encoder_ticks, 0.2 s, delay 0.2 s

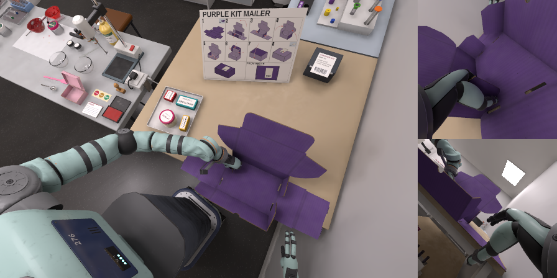R joints -15 61 -24 86 8 50 15, 353 -398 832, 66 38 -65, 58 31 76, 81, tips 13 -7 104, 17 86 105, 3 87 105. L joints 51 12 -59 72 65 -58 10, 459 -87 815, 0 0 -100, -43 91 0, 0, tips 16 -30 104, 19 -41 105, 3 -40 105. Torso joints 304. Base. Camera 346 -177 1623, 17 29 -94, 62 -77 -13
1877,2745,1777,3028,2144,2614,2217,81,13,-7,104,17,86,105,3,87,105,2628,2189,1372,2863,2793,1392,2158,0,16,-30,104,19,-41,105,3,-40,105,304,0,0,2048

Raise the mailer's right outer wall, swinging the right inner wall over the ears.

1967,2505,1804,2680,2092,2834,2059,81,13,-10,103,17,89,104,3,89,105,2618,2179,1367,2833,2782,1423,2129,0,14,-40,102,17,-34,102,3,-39,104,304,0,0,2048
